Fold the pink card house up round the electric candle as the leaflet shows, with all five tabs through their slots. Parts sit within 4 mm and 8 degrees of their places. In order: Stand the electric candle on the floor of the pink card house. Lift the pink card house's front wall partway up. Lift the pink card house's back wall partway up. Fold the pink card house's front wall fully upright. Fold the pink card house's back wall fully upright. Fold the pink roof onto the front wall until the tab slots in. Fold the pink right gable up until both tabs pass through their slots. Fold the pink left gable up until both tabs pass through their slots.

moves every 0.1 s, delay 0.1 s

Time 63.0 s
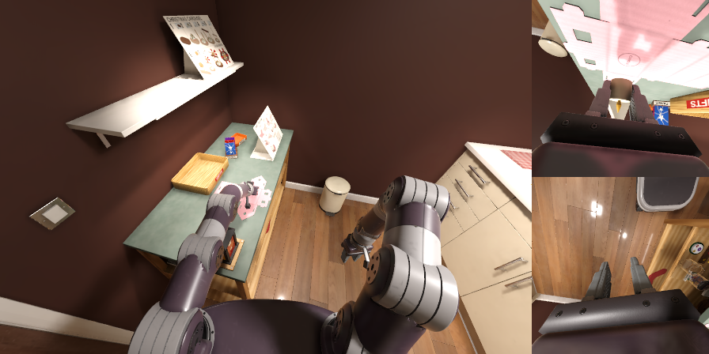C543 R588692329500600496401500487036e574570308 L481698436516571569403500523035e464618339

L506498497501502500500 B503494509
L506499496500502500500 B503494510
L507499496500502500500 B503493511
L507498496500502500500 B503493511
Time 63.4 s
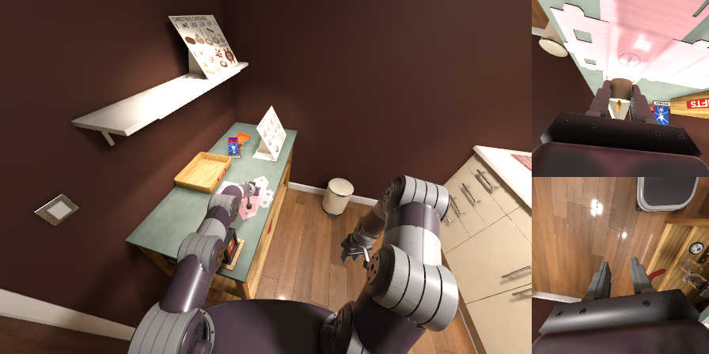C543 R588692329500600496401500487036e574570308 L484698436518571568403500526035e465618339

L507498496500503500500 B504492512
L508499496500503500500 B504492513
L508499496500503500500 B504491514
L509500495500503500500 B504491515
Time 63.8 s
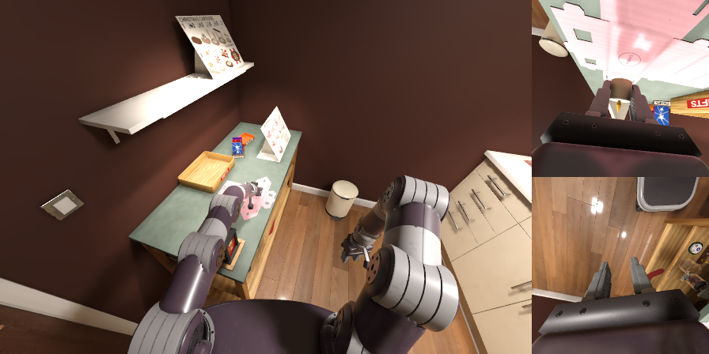C543 R588692329500600496401500487036e574570308 L488698435521571567405499530035e466618338

L510498495501503499500 B505490515
L510499495500503499500 B505490515
L510499495500503500500 B505490516
L510499494500504500500 B505490517
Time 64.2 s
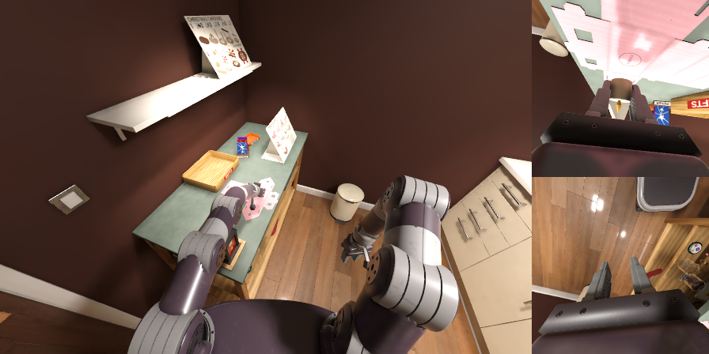C543 R588692329500600496401500487036e574570308 L493698433524571566406500534035e468619337

L510498494500504500500 B505489518
L511499494500504500500 B505488518
L512499493500504500500 B506488519
L513498493500504500500 B506488519
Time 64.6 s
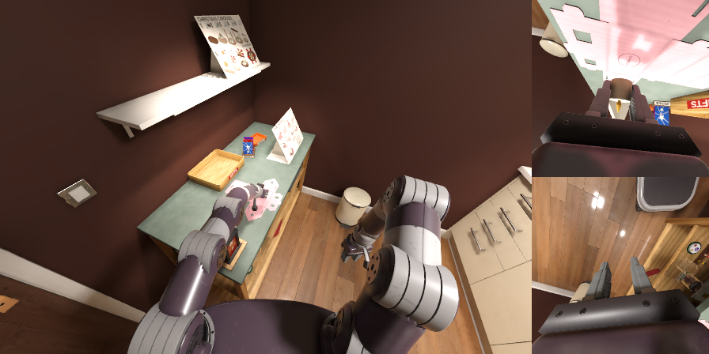C543 R588692329500600496401500487036e574570308 L498698431528571565408499540035e470619337

L512499494500504500500 B506488520
L511499493500504499500 B506487520
L512498492500504499500 B506487521
L513498492500504500500 B506487521
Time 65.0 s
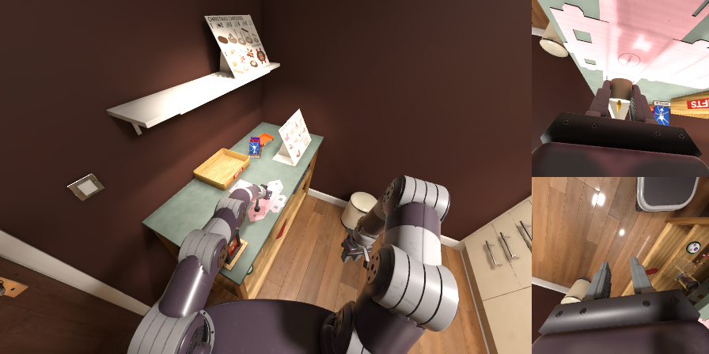C543 R588692329500600496401500487036e574570308 L504698429532571563411500545035e471619335

L513499491501505500500 B507486521
L513499491500505500500 B507486522
L513499492500504500500 B507486523
L513499491500504500500 B507486523
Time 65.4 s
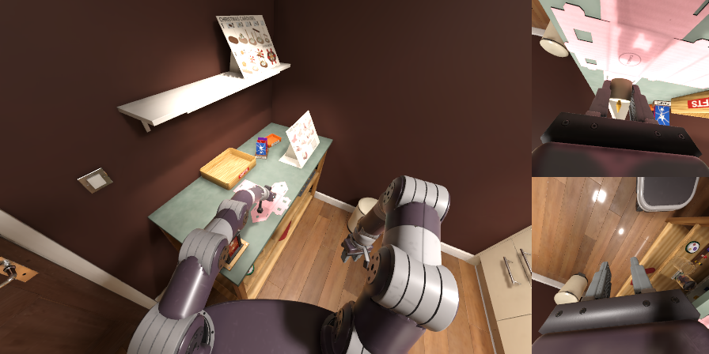C543 R588692329500600496401500487036e574570308 L510698426536571561414499551035e473619334

L513498490500505499500 B507485523
L513499489500505499500 B507485523
L513499489500505500500 B507485523
L513498490500505500500 B507485524
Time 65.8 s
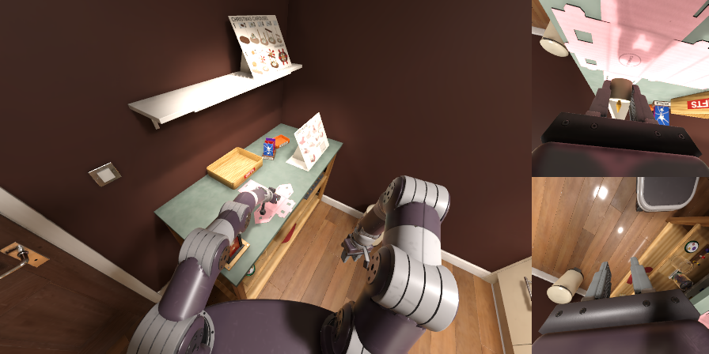C543 R588692329500600496401500487036e574570308 L516698422540571558418500557035e475619332

L513499489500505500500 B508485525
L513499489500505500500 B508485525
L513499489500505500500 B508484524
L513499488500505500500 B507484524
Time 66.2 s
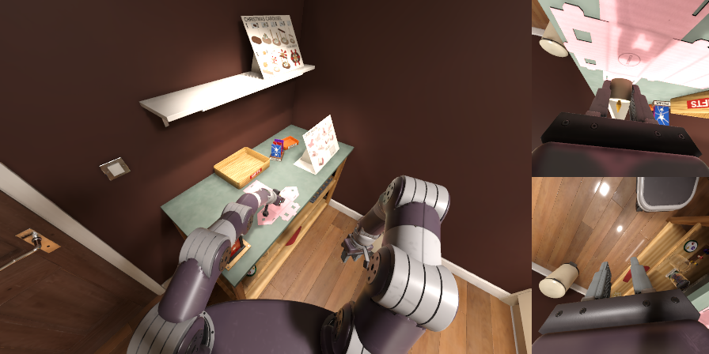C543 R588692329500600496401500487036e574570308 L522698417544571555422500563035e477619330

L513498487500505499500 B507484525
L512499486500505499500 B508484525
L512499487500506500500 B508484525
L512500487500505500500 B508485525
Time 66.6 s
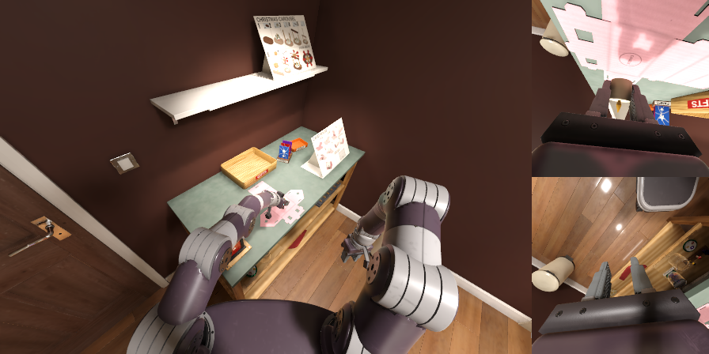C543 R588692329500600496401500487036e574570308 L528698412549571551428500569035e479619328

L512498487500505500500 B508485525
L511498486500505500500 B508484525
L511499485500506500500 B507484526
L512499486500505499500 B507484526
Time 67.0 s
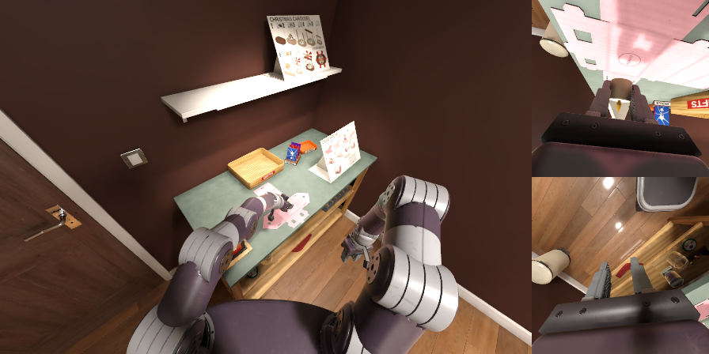C543 R588692329500600496401500487036e574570308 L534698407552571547433500574035e481619325

L511499486500505499500 B508484525
L510498486500505500500 B508484524
L510499486500505500500 B508484525
L510499485500505500500 B508485525
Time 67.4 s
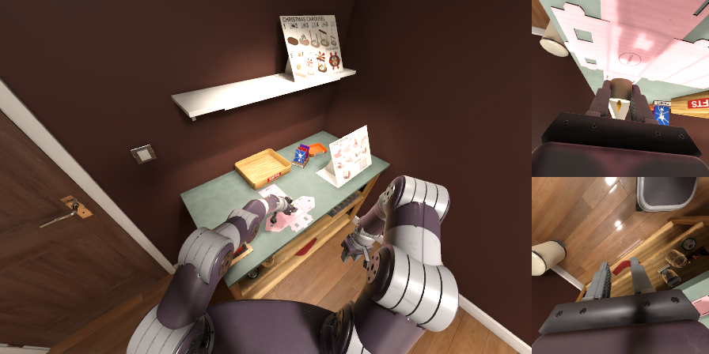C543 R588692329500600496401500487036e574570308 L539698401556571543439500579035e482619323

L510498485500505500500 B507485524
L509499485500505500500 B507485524
L509499484500505499500 B507485524
L509499484500505500500e503498496 B508485524
